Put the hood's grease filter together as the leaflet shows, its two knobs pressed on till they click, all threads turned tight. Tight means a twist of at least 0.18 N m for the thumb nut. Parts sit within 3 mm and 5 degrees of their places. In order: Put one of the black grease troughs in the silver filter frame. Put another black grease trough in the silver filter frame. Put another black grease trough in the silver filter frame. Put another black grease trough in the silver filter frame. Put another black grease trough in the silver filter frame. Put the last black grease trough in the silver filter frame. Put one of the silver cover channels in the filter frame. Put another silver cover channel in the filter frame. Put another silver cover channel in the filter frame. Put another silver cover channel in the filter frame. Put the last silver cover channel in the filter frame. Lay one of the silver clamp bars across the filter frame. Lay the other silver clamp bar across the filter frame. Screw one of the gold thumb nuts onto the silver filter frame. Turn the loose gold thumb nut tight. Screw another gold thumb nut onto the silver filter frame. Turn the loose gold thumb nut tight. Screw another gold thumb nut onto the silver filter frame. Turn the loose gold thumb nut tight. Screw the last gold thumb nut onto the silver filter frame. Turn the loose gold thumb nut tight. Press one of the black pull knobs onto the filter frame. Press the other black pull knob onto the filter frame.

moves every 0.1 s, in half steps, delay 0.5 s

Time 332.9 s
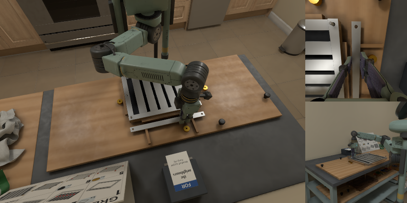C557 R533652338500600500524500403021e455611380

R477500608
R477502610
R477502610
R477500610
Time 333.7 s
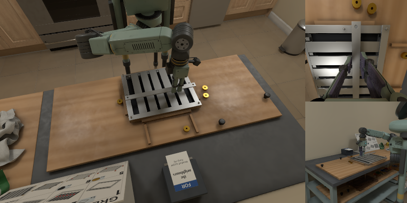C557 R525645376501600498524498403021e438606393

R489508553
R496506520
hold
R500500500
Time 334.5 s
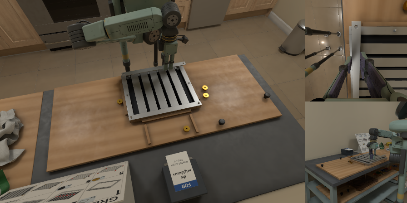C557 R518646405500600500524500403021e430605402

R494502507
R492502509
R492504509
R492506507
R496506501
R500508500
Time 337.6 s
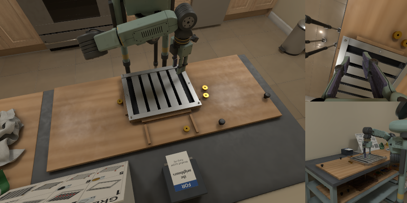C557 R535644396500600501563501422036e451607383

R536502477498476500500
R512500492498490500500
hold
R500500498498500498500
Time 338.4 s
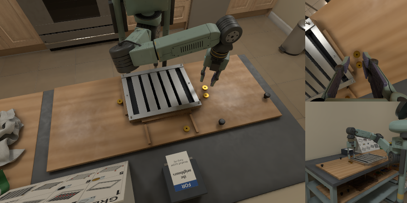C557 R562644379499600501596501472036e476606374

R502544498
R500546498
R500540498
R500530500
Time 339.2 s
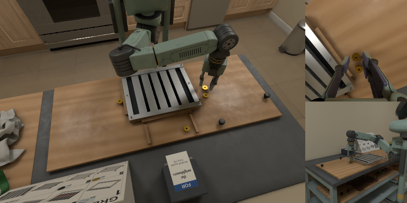C557 R563653379500600500596500472036e475612372

hold
R500500500
hold
hold
hold
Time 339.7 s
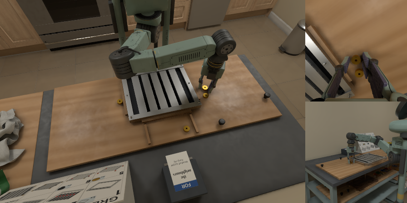C557 R563656379500600500596500472036e474613372

hold
hold
hold
hold
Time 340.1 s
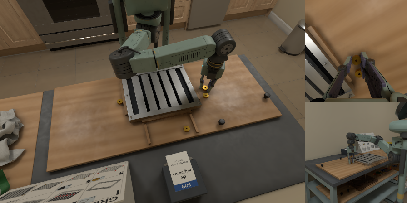C557 R563656379500600500596500472024e474613372

R500472500500484500500
R495444505500464500500e500466510
R480438526500440500500e486456517
R460452551500420500500e475482513
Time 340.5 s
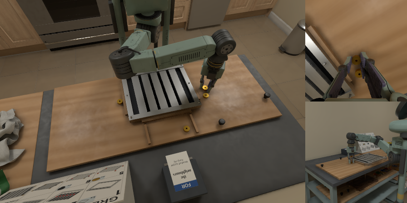C557 R563656379500600500596500472023e474613372

R444472572500410500500e456492515
R433490584500408502500e447496517
R430498589500408502500e444494523
R432502588502412502500e453506517
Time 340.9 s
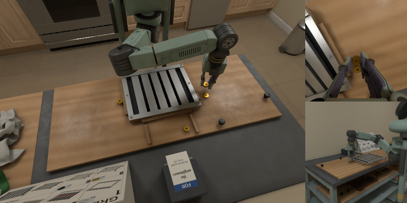C557 R561647381500600500600500497023e473607374

R435506582503416503500e455506517
R445508568503428503500e461500518
R466508542502456502500e470492516
R488506516502484500500e485488513
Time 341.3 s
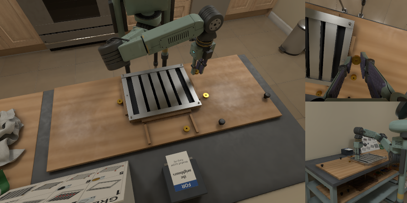C557 R548643398501600498580500560023e463606378

R497504503e492492509
hold
hold
hold
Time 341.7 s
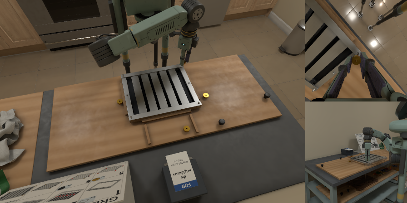C557 R537645412500600499541501591023e455606382

R500504500500494500500
R500508500500480500500
R500510498500468500500
R500508498500464500500
R500508500500464500500
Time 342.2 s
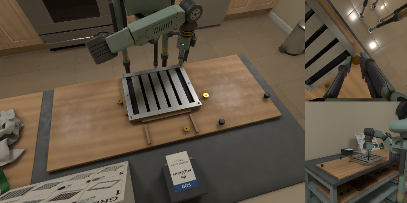C557 R537645412500600500540500592023e454605383

R500506500500464500500e513524486
R500506500500468500500
R500508500
R500508500500494502500
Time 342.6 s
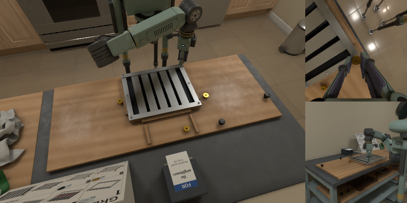C557 R537647412500600500528500596023e455608381

hold
R500502500500500500500
hold
hold
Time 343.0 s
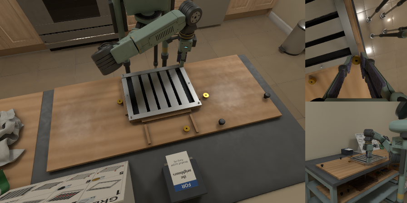C557 R537648412500600500500500600023e458615377

R500502500500544500500
R500502500500588500500e466440536
R500502500500606500500
R500502500500606500500
R500502498500608500500e480454535
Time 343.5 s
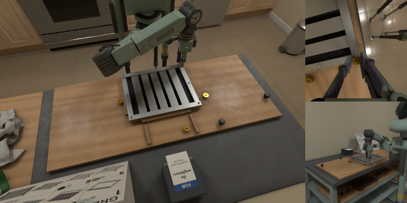C557 R537649412500600500499500600023e458615377

R500502498500608500500e490480516
R500502498500608500500e500498502
R500502498500606500500e500496502
R500502498500608500500e500500500
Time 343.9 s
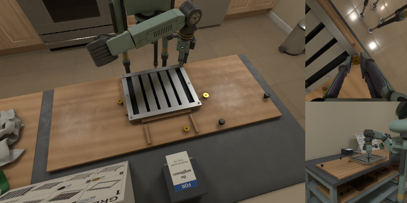C557 R537649412500600500556500583023e451602385

R500502498500606500500e500500500
R500502498500606500500e500502500
R500502498500608502500e500498500
R501502496500606502500e503502497
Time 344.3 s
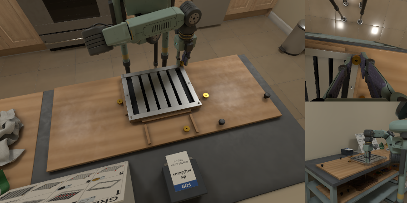C557 R537649413500600500598500518023e450599387

R499502496500608500500e497498503
R499502496500606500500e498500502
R499502496500606502500e500500500
R498502498500606502500e502500498
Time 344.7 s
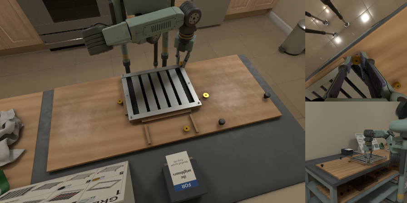C557 R537649413500600500583500444023e450599387

R498502498500608502500e501504496
R498502498500608502500e500502498
R498502498500606502500e497494503
R498502498500606500500e497498503
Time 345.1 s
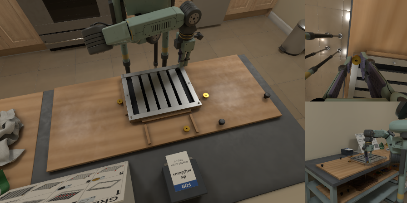C557 R537649413500600500527500404023e450599388

R497502497500606500500e498502502
R497502497500606502500e500500500
R498502498500606502500e501504496
R498502498500608502500e500502498
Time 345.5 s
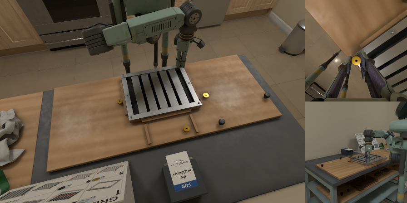C557 R537649413500600500443500418023e450598388

R498502498500606502500e497492503
R498502500500606500500e494488509
R498500500500600500500e489472522
R498500500500562502500
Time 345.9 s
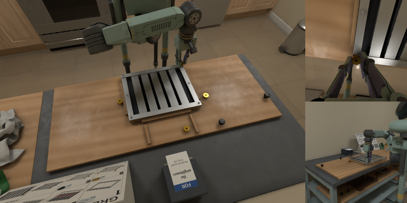C557 R537649412500600500402500482023e450599388

hold
hold
hold
R498502500500456500510
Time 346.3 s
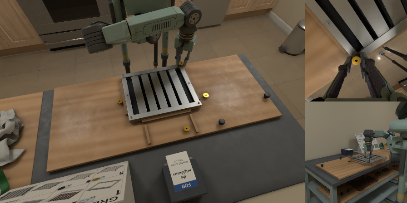C557 R537649412501600500418500558023e449595390

R498502500500412500508
R498500500500392500500e528576447
R500500500500394502500
R502500500500394502500e523540470
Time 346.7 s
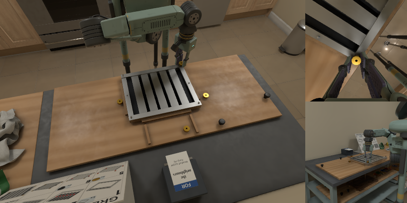C557 R537649412500600500430500571023e449593391

R500500500500392500500e505508495
R500500500500392500500e497492505
R500500500500394500500e500496502
R500500500500394500500e503506497
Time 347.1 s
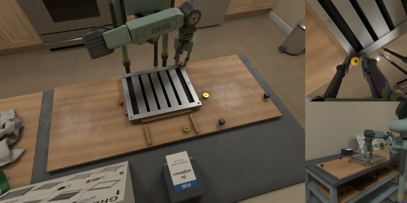C557 R536649412501600500402501518031e453607382

R500500500500392500500e500502498
R500502500500392500500e500500500
R500500500500394500500e500500500
R500500500500394500500e500502498
